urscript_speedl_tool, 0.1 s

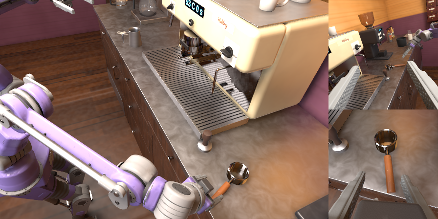R 147 626 326, 50 69 52, 58 18 -80, 60. L -311 314 900, 76 7 -65, -65 15 -74, 80. Camera 744, 1 69 73, 100 -1 0

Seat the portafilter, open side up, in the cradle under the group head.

speedl(in_tool([-0.022, 0.051, 0.087, -0.16, 0.01, -0.73]), a=5) # right
rq_move(64) # right
speedl(in_tool([0.000, 0.000, 0.000, 0.00, 0.00, 0.00]), a=5) # left
rq_move(0) # left
